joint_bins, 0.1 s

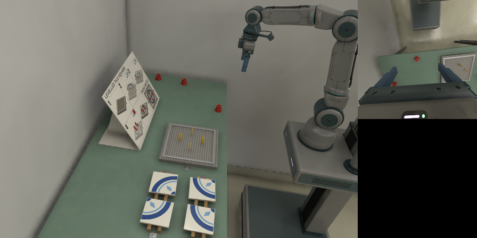R joints 10 5 -13 99 1 76 -23, 449 -157 303, 0 0 -100, 0 100 0, 110. Torso joints 499. Base. Camera 606 1104 915, 8 -78 -62, -98 -16 7

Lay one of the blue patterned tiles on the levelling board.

128 128 128 128 128 128 128 255 128 135 128 131
